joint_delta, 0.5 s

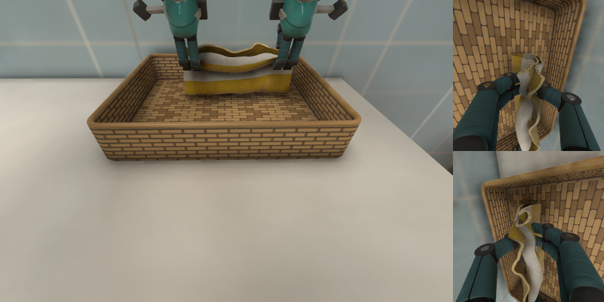R joints 83 37 -74 69 59 -64 -124, 668 -125 107, 51 -1 -86, -86 -1 -51, 6, tips 0 -13 144, 12 10 144, -12 9 144. L joints 84 30 -73 65 -121 66 58, 665 77 106, 49 0 -87, 87 0 49, 4, tips 0 10 142, 12 -10 145, -12 -12 145. Torso joints 485. Base. Head 0 42. Camera 192 0 248, 74 0 -67, 0 -100 0

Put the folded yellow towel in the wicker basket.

R473536477608484484573494t500522488i500484493m500485494 L467532487608483531567496t500483490i500514493m500517492 B500500500
